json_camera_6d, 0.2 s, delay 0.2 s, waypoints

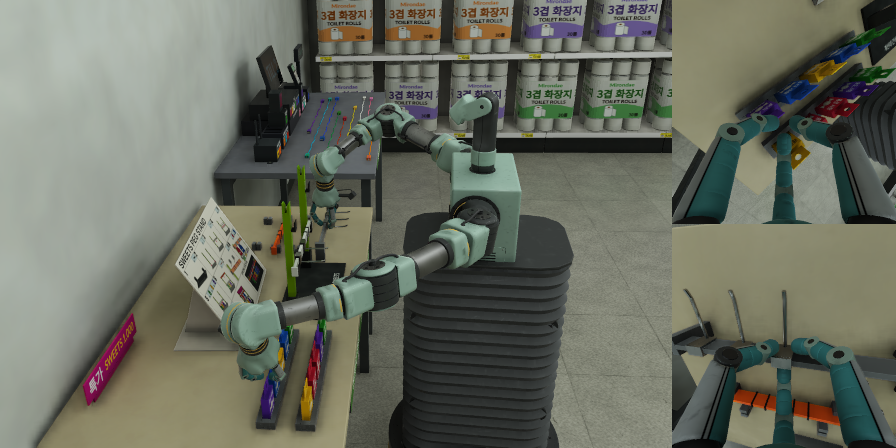R -28 -7 2268, 5 79 61, -58 53 -63, 22, tips 0 -15 147, 16 9 147, -21 12 147. L -154 326 1445, 8 57 82, 7 -82 57, 15, tips 0 16 146, 13 -7 146, -13 -8 146. Base. Camera 1052, -3 -90 -44
{"right": {"position": [-0.028, -0.007, 2.268], "rotation": [0.816, 0.320, -0.481, -0.575, 0.526, -0.627], "gripper": 0.022, "thumb": [0.000, -0.015, 0.147], "index": [0.016, 0.009, 0.147], "middle": [-0.021, 0.012, 0.147]}, "left": {"position": [-0.154, 0.326, 1.445], "rotation": [-0.994, -0.013, 0.105, 0.070, -0.821, 0.567], "gripper": 0.015, "thumb": [0.000, 0.016, 0.146], "index": [0.013, -0.007, 0.146], "middle": [-0.013, -0.008, 0.146]}, "base": [0.000, 0.000, 0.000]}

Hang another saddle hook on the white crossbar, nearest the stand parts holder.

{"right": {"position": [-0.028, -0.007, 2.267], "rotation": [0.816, 0.319, -0.481, -0.575, 0.526, -0.627], "gripper": 0.012, "thumb": [0.000, -0.007, 0.147], "index": [0.008, 0.005, 0.147], "middle": [-0.021, 0.012, 0.147]}, "left": {"position": [-0.154, 0.327, 1.445], "rotation": [-0.994, -0.011, 0.106, 0.070, -0.821, 0.567], "gripper": 0.015, "thumb": [0.000, 0.016, 0.147], "index": [0.014, -0.008, 0.147], "middle": [-0.014, -0.008, 0.147]}, "base": [0.000, 0.000, 0.000]}
